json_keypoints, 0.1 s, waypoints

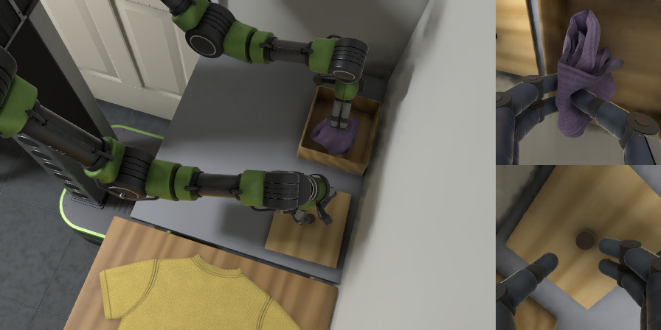R 703 -105 96, 17 0 -99, -68 -73 -12, 38, tips 0 -28 145, 12 27 146, -12 27 147. L 710 144 132, 13 -37 -92, 6 93 -37, 5, tips 0 1 141, 12 -21 146, -12 -21 145. Base. Camera 644 -493 1225, -11 37 -92, 95 30 1
{"right": {"points": [682.2, -105.2, 214.5, 722.3, -84.2, 99.6, 683.0, -126.6, 92.9], "thumb": [0.0, -28.3, 145.4], "index": [11.5, 27.2, 146.4], "middle": [-11.5, 26.8, 147.0]}, "left": {"points": [694.8, 188.6, 241.9, 710.6, 155.5, 126.9, 709.0, 132.1, 136.2], "thumb": [0.0, 1.3, 140.9], "index": [11.5, -21.5, 145.7], "middle": [-11.5, -20.5, 145.2]}, "base": [0.0, 0.0, 0.000]}

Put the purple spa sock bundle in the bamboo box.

{"right": {"points": [682.3, -105.2, 193.9, 722.6, -83.9, 79.0, 682.8, -126.8, 72.2], "thumb": [0.0, -28.6, 145.0], "index": [11.5, 27.1, 146.4], "middle": [-11.5, 26.7, 147.0]}, "left": {"points": [694.9, 187.5, 222.0, 710.3, 153.2, 107.6, 709.2, 134.6, 114.8], "thumb": [0.0, -14.7, 131.2], "index": [11.5, -4.5, 139.9], "middle": [-11.5, -4.6, 139.6]}, "base": [-0.3, -0.5, 0.000]}
